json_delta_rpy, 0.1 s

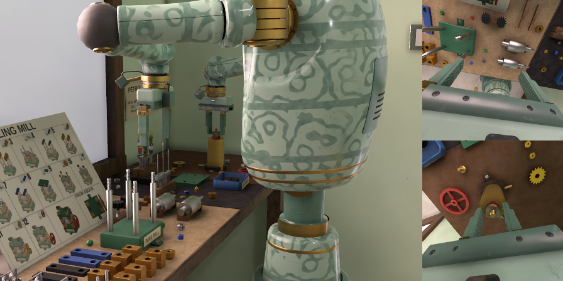R 420 -478 134, -1 1 -100, 99 -11 -1, 38. L 346 118 220, 1 1 -100, 2 -100 -1, 110. Base. Camera -319 1424 491, 36 -91 -19, -93 -37 1

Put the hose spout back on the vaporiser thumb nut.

{"right": {"position": {"x": 0.3, "y": -0.2, "z": 3.3}}}
